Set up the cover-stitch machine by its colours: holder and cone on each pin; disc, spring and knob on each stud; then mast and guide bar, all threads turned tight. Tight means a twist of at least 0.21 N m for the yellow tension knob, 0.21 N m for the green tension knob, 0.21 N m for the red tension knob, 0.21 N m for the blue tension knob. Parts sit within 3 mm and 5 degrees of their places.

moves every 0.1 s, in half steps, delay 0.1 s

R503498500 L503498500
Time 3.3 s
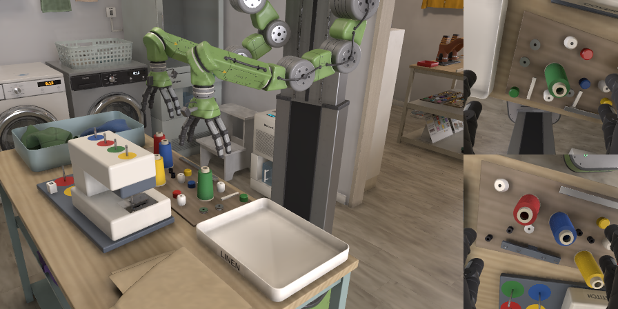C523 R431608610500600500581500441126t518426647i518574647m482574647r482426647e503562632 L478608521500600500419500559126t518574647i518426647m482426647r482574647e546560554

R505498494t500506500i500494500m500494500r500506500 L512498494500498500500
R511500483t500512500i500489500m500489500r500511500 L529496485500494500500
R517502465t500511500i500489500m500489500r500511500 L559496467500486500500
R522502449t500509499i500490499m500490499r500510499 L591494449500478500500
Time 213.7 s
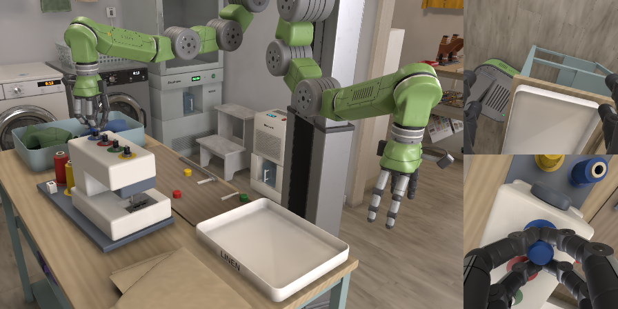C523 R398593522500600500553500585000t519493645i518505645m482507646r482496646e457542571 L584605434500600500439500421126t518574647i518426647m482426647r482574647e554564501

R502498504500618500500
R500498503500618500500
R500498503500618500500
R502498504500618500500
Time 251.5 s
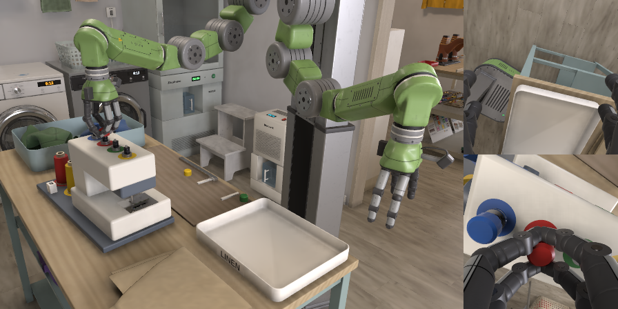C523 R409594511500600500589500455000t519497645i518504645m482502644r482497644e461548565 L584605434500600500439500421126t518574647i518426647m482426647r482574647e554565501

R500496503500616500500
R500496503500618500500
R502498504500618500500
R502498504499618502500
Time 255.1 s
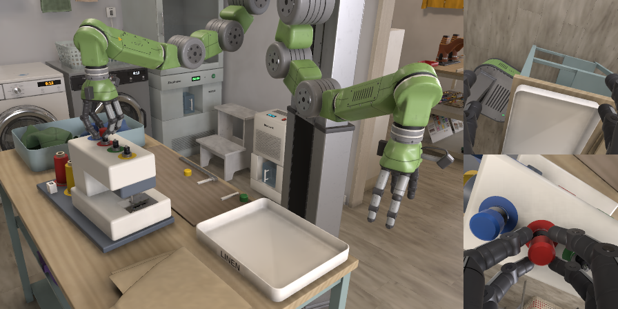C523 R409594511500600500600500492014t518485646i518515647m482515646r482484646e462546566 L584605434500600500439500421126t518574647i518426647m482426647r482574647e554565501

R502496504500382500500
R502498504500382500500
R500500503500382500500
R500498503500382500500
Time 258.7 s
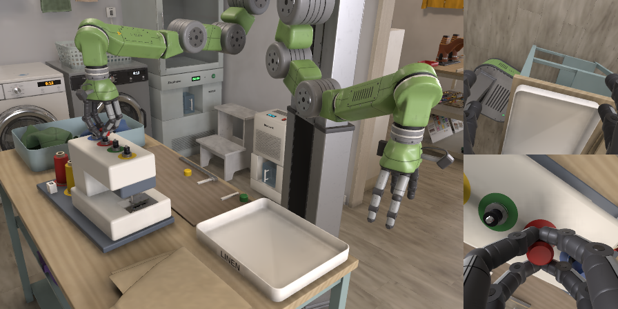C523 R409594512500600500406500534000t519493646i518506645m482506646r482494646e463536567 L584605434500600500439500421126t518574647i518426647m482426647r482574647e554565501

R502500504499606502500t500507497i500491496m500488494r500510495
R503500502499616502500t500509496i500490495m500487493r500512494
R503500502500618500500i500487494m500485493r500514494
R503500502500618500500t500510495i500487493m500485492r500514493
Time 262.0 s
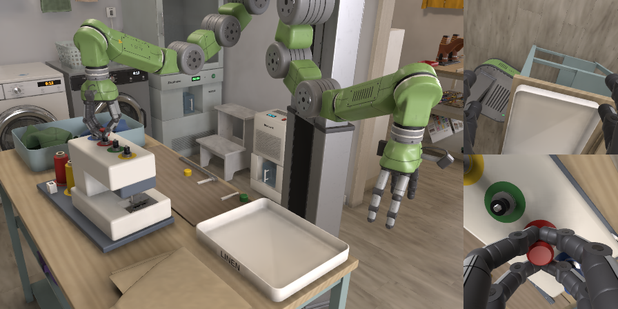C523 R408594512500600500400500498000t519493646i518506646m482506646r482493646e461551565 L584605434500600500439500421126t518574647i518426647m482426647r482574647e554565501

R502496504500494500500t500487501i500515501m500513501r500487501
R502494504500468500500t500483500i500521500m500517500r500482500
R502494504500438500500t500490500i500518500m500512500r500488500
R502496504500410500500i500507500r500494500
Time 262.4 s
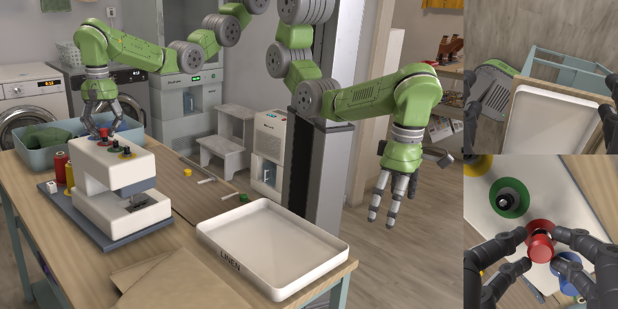C523 R408593512500600500403500474033t519476647i518525646m482522647r482477646e461551565 L584605434500600500439500421126t518574647i518426647m482426647r482574647e554565501

R503498502500392500500i500499500m500502500
R502496501500384500500
R502494501500382500500
R502496504500382500500
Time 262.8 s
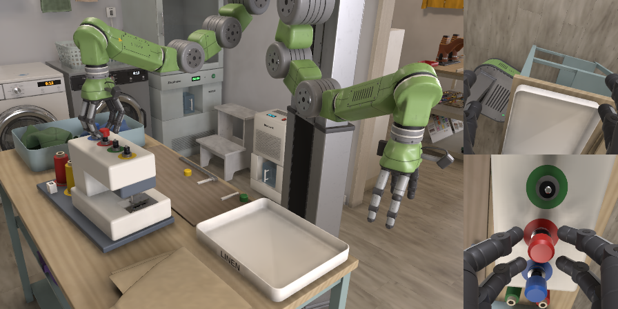C523 R408593512500600500456500410033t518475647i518524646m482524647r482476646e461549565 L584605434500600500439500421126t518574647i518426647m482426647r482574647e554565501

R502496504500382500500
R500496503500384500500
R503496502500384500500
R503496502500384500500
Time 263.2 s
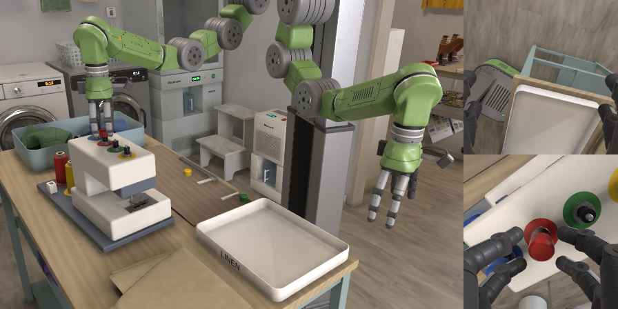C523 R409592512500600500542500409033t518475647i518524646m482524647r482476646e461548565 L584605434500600500439500421126t518574647i518426647m482426647r482574647e554565501

R502498501500384500500
R502500504500382500500
R502498504500382500500
R502498504500384500500
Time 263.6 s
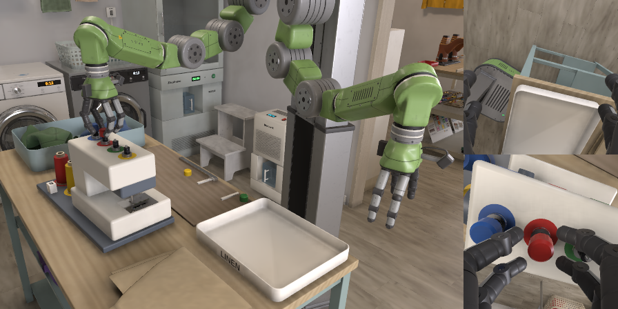C523 R409592512500600500597500474033t518475647i518524646m482524647r482476646e462546565 L584605434500600500439500421126t518574647i518426647m482426647r482574647e554565501

R500498503500384500500
R502498501500384500500
R503498502500384500500
R506498502500382500500
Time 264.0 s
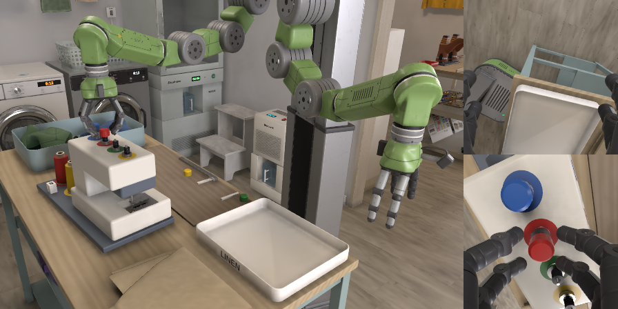C523 R409592511500600501581500558033t518475647i518524646m482524647r482476646e462543566 L584605434500600500439500421126t518574647i518426647m482426647r482574647e554565501

R509498502500382500500
R510498503500384500500
R514498505500384500500
R513498510498382499500
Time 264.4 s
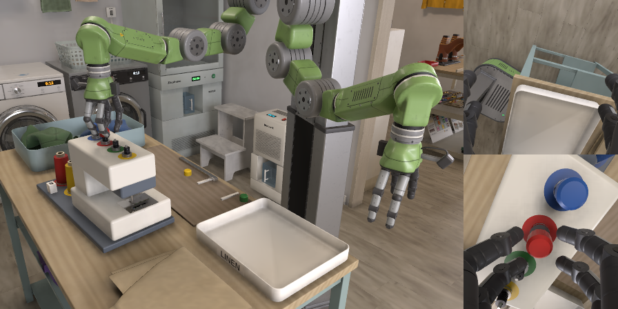C523 R410592511500600501506499600033t518475647i518524646m482524647r482476646e464541566 L584605434500600500439500421126t518574647i518426647m482426647r482574647e554565501

R509498515498384499500
R504498518500384500500
R500498520500386500500
R496498518500400500500
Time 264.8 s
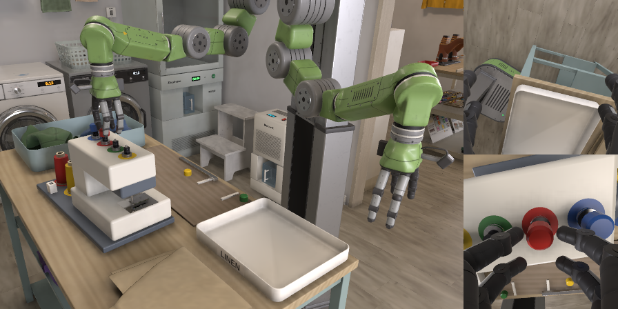C523 R411592515500600500427500569033t518475647i518524646m482524647r482476646e465538569 L584605434500600500439500421126t518574647i518426647m482426647r482574647e554565501

R495500514500420500500
R497506508500456500500
R499510504500486500500
R500508503
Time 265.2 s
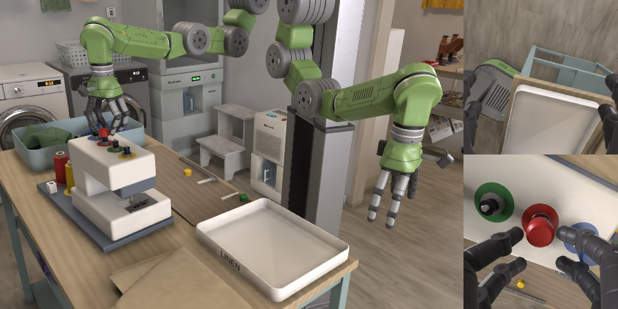C523 R410594516500600500407500537033t518475647i518524646m482524647r482476646e465537570 L584605434500600500439500421126t518574647i518426647m482426647r482574647e554565501

hold
hold
Rt500503500i500498500m500497500r500502500
Rt500505500i500496500m500495500r500505500
Rt500505500i500496500m500495500
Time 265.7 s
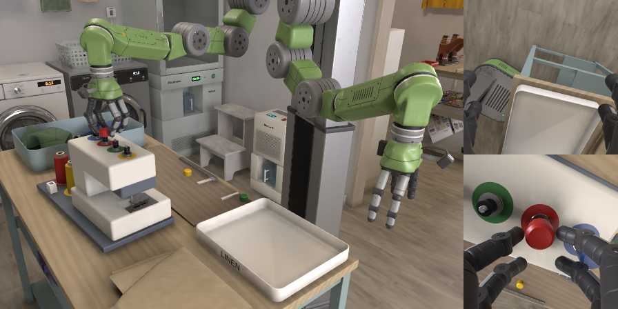C523 R410594516500600500407500537030t518477647i518523646m482523647r482477646e465537570 L584605434500600500439500421126t518574647i518426647m482426647r482574647e554565501

Rt500505500i500496500m500495500r500505500
Rt500500499i500496500m500495500r500505500
Rt500500499i500501500m500495500r500505500
Ri500501500m500495500r500505500
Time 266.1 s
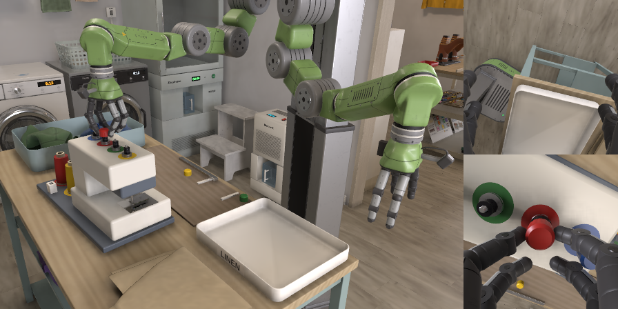C523 R410594516500600500407500537025t518479647i518520647m482516647r482483646e465537570 L584605434500600500439500421126t518574647i518426647m482426647r482574647e554565501

Rm500495500r500505500
Rt500500501m500495500r500505500
Rt500500501m500494500r500505500
Rt500500499m500494500r500505500
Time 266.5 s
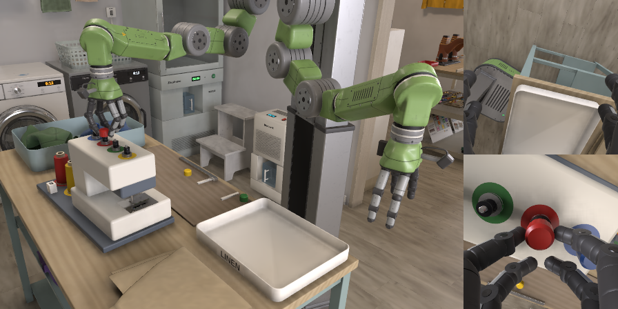C523 R410594516500600500407500537026t518479647i518521647m482511647r482489647e465537570 L584605434500600500439500421126t518574647i518426647m482426647r482574647e554565501

Rt500500499m500494500r500505500
Rt500502500m500498500r500503500
Rt500514495i500482493m500483490r500517491
Rt500526488i500465482m500467476r500533477
Rt500534481i500456471m500458464r500541465
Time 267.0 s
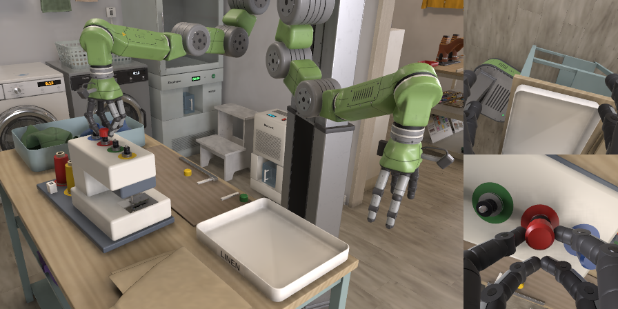C523 R410594516500600500407500537021t518481646i518518646m482505646r482494646e465537570 L584605434500600500439500421126t518574647i518426647m482426647r482574647e554565501

R503496502499506502500t500532482i500457472m500460466r500540467
R507496501499538502500t500532482m500460467
R511496496500574500500
R511496493500590500500
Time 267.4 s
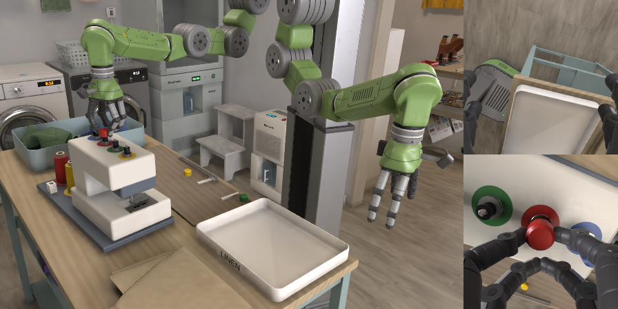C523 R411594515500600500416500555019t518483645i518518645m482504645r482495645e466539570 L584605434500600500439500421126t518574647i518426647m482426647r482574647e554565501

R510496490499594502500
R507496491499594502500
R506496489500594500500
R503496490500592500500
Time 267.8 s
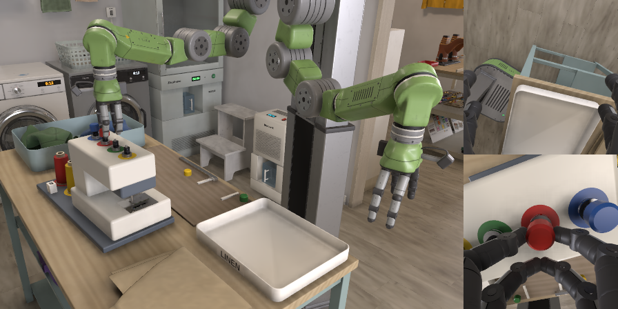C523 R413594513500600500472500596019t518483645i518518645m482504645r482495645e466542568 L584605434500600500439500421126t518574647i518426647m482426647r482574647e554565501

R500496490499592502500
R497496490499594502500
R495496491499594502500
R493496492500594500500
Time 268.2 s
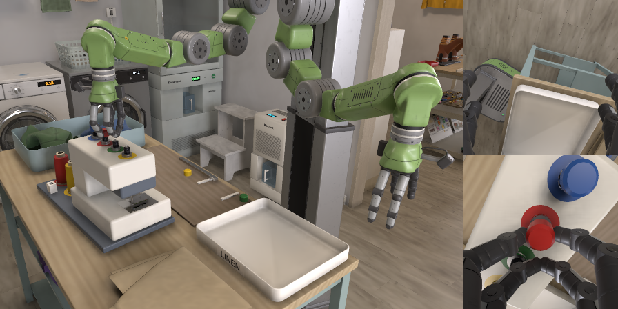C523 R413594510500600500541500591019t518483645i518518645m482504645r482495645e464544565 L584605434500600500439500421126t518574647i518426647m482426647r482574647e554565501

R492496494500594500500
R489496494499594502500
R488496499499594502500
R487496500500594500500
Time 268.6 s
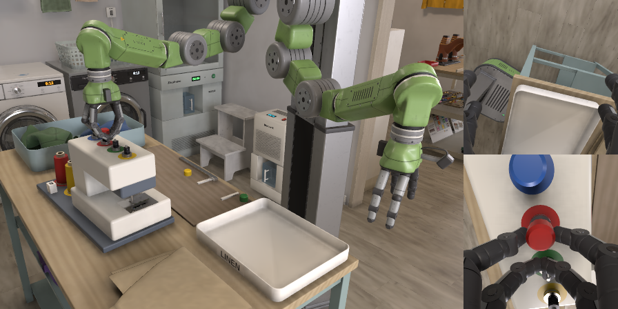C523 R410594507500600500590500543019t518483645i518518645m482504645r482495645e462544563 L584605434500600500439500421126t518574647i518426647m482426647r482574647e554565501

R488496503500594500500
R488496506500594500500
R487496507500594500500
R490496510500594500500
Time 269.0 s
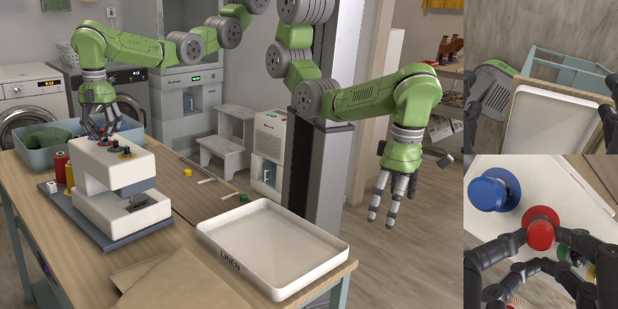C523 R407594507501600500597500475019t518483645i518518645m482504645r482495645e460543563 L584605434500600500439500421126t518574647i518426647m482426647r482574647e554565501

R491494511502588501500
R495496509500556500500
R499496504500522500500
hold
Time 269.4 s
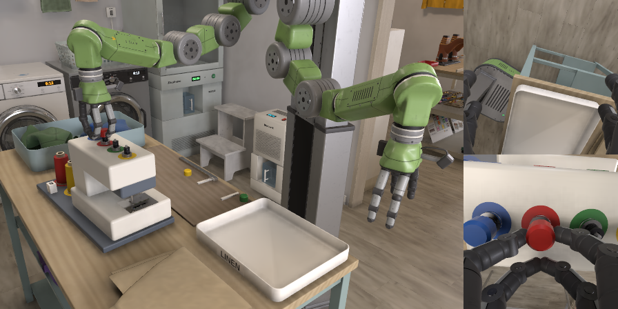C523 R405594508500600500573500431020t517483645i518518645m482504645r482495645e459543563 L584605434500600500439500421126t518574647i518426647m482426647r482574647e554565501

hold
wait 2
Rt501517493i499475489m500477486r500523487
Rt500499500i500499500m500499500r500501500
Ri500501500m500501500r500499500
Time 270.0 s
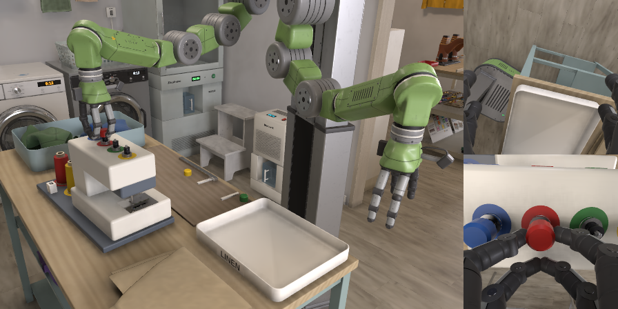C523 R405594508500600500572500431020t517482646i518518646m482504645r482495645e459543563 L584605434500600500439500421126t518574647i518426647m482426647r482574647e554565501

R502496504t500499500i500501500m500501500r500499500
Rt500499499i500501499m500501499r500499499
Rt500498499i500501499m500502499r500498499
Rt501492500i500507500m500511500r500489500
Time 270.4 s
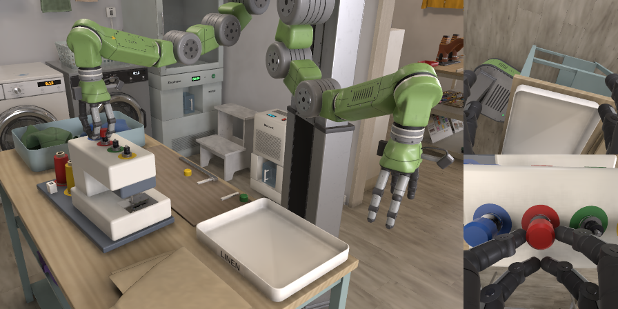C523 R405594508500600500572500430026t516479646i518522646m482507646r482492646e459543563 L584605434500600500439500421126t518574647i518426647m482426647r482574647e554565501

Ri500507501m500516501r500485501
Rt501497501i500505501m500514501r500487501
Rt501501501i500500501m500509501r500492501
R502488504t501503500i500497500
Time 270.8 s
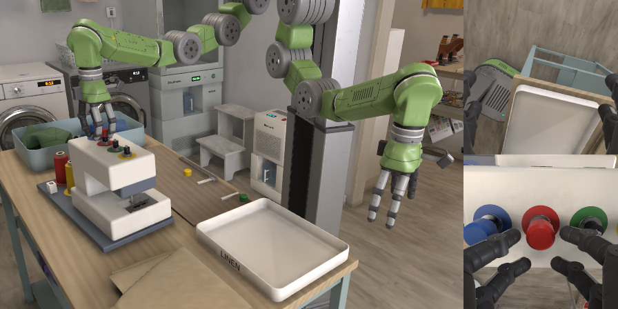C523 R405594508500600501572500430039t517473646i518528646m482520646r482479646e459543563 L584605434500600500439500421126t518574647i518426647m482426647r482574647e554565501

R503466502t501502500
R515454507499498502500
R535452514499496502500
R566470523500488500500
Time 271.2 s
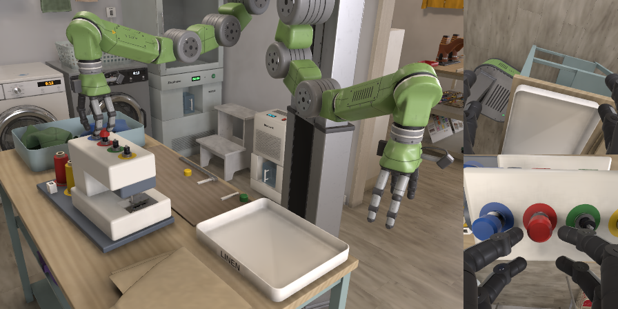C523 R407587509500600500572500431034t519475646i518525647m482524647r482476647e461543563 L583605434500600500439500421126t518574647i518426647m482426647r482574647e554565501

R597494532501480498500
R616522540501468498500
R620540541501456498500
R622552542501446498500
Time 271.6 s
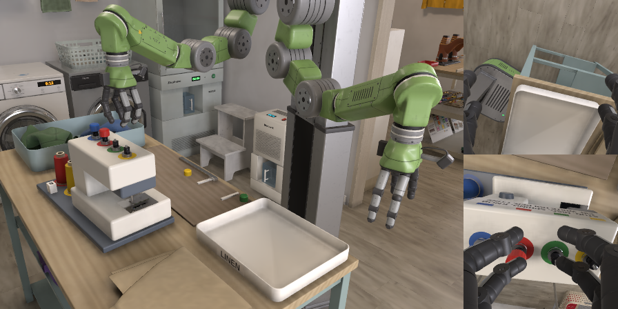C523 R428588516499600499584500446034t519475646i518525647m482524647r482476647e477554573 L584605434500600500439500421126t518574647i518426647m482426647r482574647e554565501

R620558541501442498500
R620562538504440498500
R617564535504440498500
R617568535501440498500
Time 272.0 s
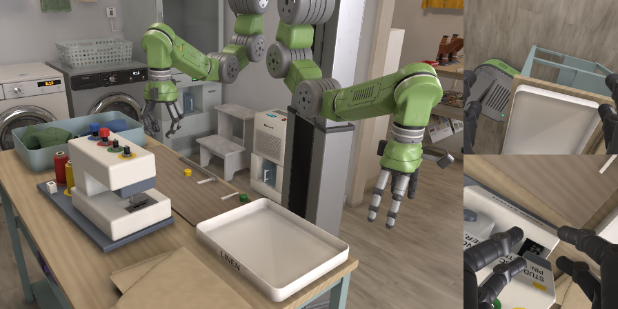C523 R454600524499600500599501486034t519475646i518525647m482524647r482476647e494566587 L584605434500600500439500421126t518574647i518426647m482426647r482574647e554565501

R618570534501440498500
R616570530501442498500
R613572524501442498500
R612578519501444498500
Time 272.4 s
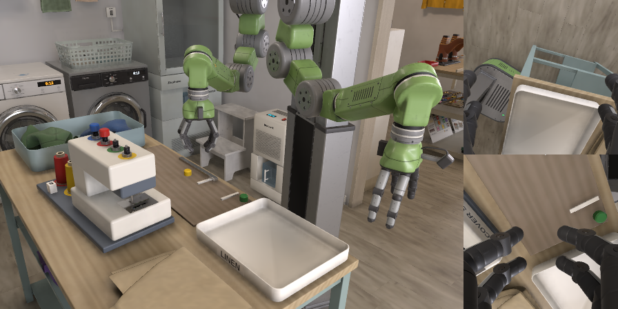C523 R479615530499600500595501530034t519475646i518525647m482524647r482476647e507576601 L584605434500600500439500421126t518574647i518426647m482426647r482574647e554565501

R608582511500450497500
R598586505500460497500
R584588500500474497500
R562580498498484499500
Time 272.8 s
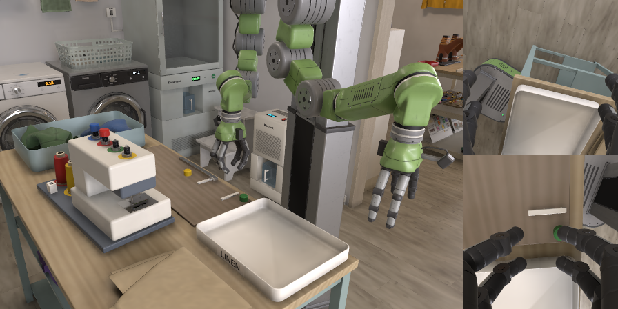C523 R502634532499600501579500561034t519475646i518525647m482524647r482476647e511583608 L584605434500600500439500421126t518574647i518426647m482426647r482574647e554565501

R536560500
R516538499
hold
R499502502
